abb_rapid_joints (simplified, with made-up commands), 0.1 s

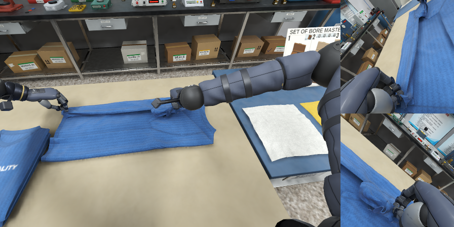R joints 101 32 -119 113 39 -62 97, 564 -83 78, 15 1 -99, 98 9 15, 0, tips 16 51 119, 19 62 126, 4 57 125, -12 52 122, -28 55 109. L joints 63 46 -47 41 102 -77 -76, 641 418 48, 6 -9 -99, -51 85 -11, 0, tips 14 -50 121, 21 -58 126, 4 -49 123, -12 -48 121, -28 -50 109. Torso joints 635. Base. Head -7 49. Camera 128 -10 544, 66 -8 -75, -12 -99 0
T_ROB_R: MoveAbsJ [101.4,31.5,-118.6,112.7,39.1,-61.7,97.5], v10, fine, tool0;
T_ROB_R: g_MoveTo 0.0;
T_ROB_R: Set_thumb [16.4,50.7,118.9];
T_ROB_R: Set_index [18.8,62.1,125.9];
T_ROB_R: Set_middle [4.5,56.7,125.0];
T_ROB_R: Set_ring [-12.1,52.5,121.8];
T_ROB_R: Set_little [-27.7,54.6,109.4];
T_ROB_L: MoveAbsJ [63.0,46.0,-47.0,41.3,102.4,-77.3,-75.7], v10, fine, tool0;
T_ROB_L: g_MoveTo 0.0;
T_ROB_L: Set_thumb [14.2,-49.9,120.6];
T_ROB_L: Set_index [21.4,-58.1,126.2];
T_ROB_L: Set_middle [4.1,-49.3,123.1];
T_ROB_L: Set_ring [-12.3,-48.4,121.1];
T_ROB_L: Set_little [-27.7,-50.2,109.4];
Set_torso [635.3];
Set_base [0.0,0.0,0.0];
Set_head [-6.9,48.7];

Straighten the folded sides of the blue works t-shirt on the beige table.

T_ROB_R: MoveAbsJ [100.9,31.6,-118.6,113.7,39.6,-62.6,97.9], v80, fine, tool0;
T_ROB_R: Set_thumb [20.3,74.9,103.3];
T_ROB_R: Set_index [20.0,36.6,115.1];
T_ROB_R: Set_middle [4.9,46.0,119.4];
T_ROB_R: Set_ring [-12.1,52.4,121.8];
T_ROB_R: Set_little [-27.6,54.6,109.4];
T_ROB_L: MoveAbsJ [63.0,45.9,-47.3,41.3,102.1,-78.4,-76.7], v30, fine, tool0;
T_ROB_L: Set_thumb [20.6,-78.6,101.9];
T_ROB_L: Set_index [19.5,-32.1,113.8];
T_ROB_L: Set_middle [5.0,-43.4,119.6];
T_ROB_L: Set_ring [-12.3,-48.9,121.6];
T_ROB_L: Set_little [-27.6,-50.1,109.4];
Set_head [-6.8,48.7];
